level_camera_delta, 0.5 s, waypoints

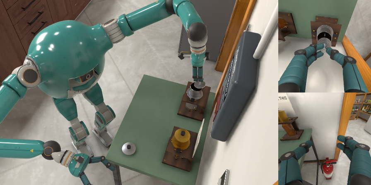R -122 978 360, 89 28 -35, -37 1 -93, 66, tips 0 -42 146, 12 41 146, -12 41 147. L 267 864 772, 20 98 -10, 29 4 95, 5, tips 0 12 145, 12 -10 146, -12 -10 146. Base. Camera 1098, 0 78 62, 100 0 0

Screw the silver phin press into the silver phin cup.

R500500500500500500501t500500500i500500500 L489513503500500500495t500491496i500508497m500507497 B500500500
